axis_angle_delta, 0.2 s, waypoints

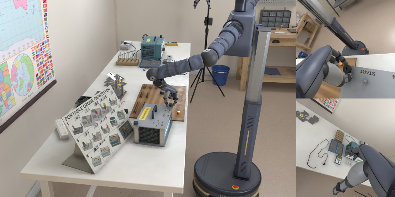R 362 -411 545, 0 0 -100, 100 0 0, 96, tips 15 -12 123, 21 106 124, 4 106 125, -13 107 122, -28 104 102. L 345 549 133, -2 0 -100, 73 68 -1, 14, tips 15 -27 124, 16 -68 125, 6 -45 62, -10 -43 56, -22 -42 50. Base. Camera -57 2094 909, 30 -86 -42, -94 -33 0

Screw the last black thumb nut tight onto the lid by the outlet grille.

right position: 0.0 0.0 0.0
left position: 0.0 0.0 0.1; rotation: 0.00 -0.02 1.00 48.4; gripper: 2.0; thumb: 0.0 0.5 0.0; index: -0.1 -0.3 0.0; middle: 0.0 0.1 0.9; ring: 0.0 0.4 0.6; little: 0.1 0.2 0.6
base: 0.0 0.0 0.0
